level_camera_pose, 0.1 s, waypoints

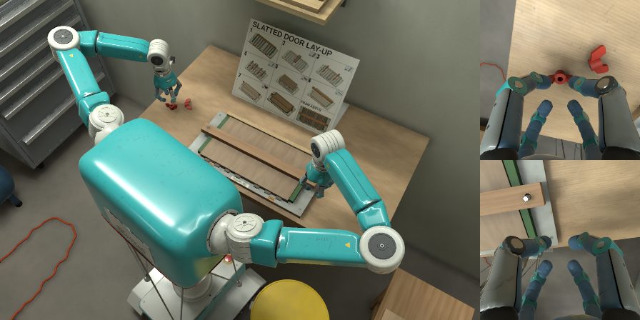R 200 1069 600, 0 100 0, 6 0 -100, 32, tips 0 -23 123, 22 0 123, 0 23 123, -23 0 123. L -299 1139 1038, 0 100 0, 85 -1 53, 32, tips 0 23 123, 23 0 123, 0 -23 123, -23 0 123. Base. Camera 2005, -2 84 55, 100 3 0
R550767400500600500506500400032t500500500i500500500m500500500r500500500 L425785510500600500585499553032t500500500i500500500m500500500r500500500 B500500500

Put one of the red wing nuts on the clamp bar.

R550767400500600500506500400031r500500501 L425790508500600501585499553032i501500500 B499500500
